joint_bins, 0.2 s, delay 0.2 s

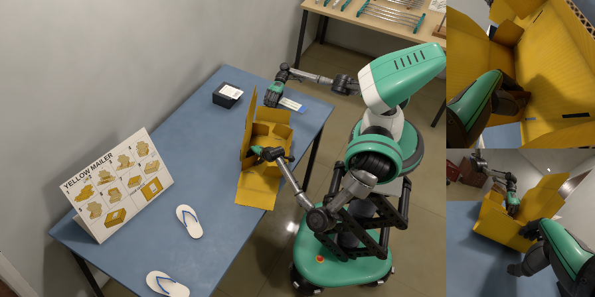R joints 49 39 -23 45 114 -98 -99, 526 -290 70, 3 57 -82, 4 82 57, 70, tips 15 4 124, 21 89 126, 4 89 126, -12 90 121, -28 92 108. L joints 26 28 -36 109 31 -62 -29, 509 75 26, 36 17 -92, -44 90 -1, 0, tips 18 -43 123, 21 -56 126, 4 -51 123, -12 -45 120, -27 -49 109. Torso joints 248. Base. Camera 207 1252 1462, 24 -62 -74, -93 -37 0

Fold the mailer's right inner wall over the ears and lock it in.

119 118 136 131 139 129 126 187 128 128 128 128 128 128 128 128 128 128 128 128 128 128 128 128 128 128 128 128 128 128 0 134 126 126 128 128 128 128 126 129 128 127 129 128 128 128 128 128 128 128
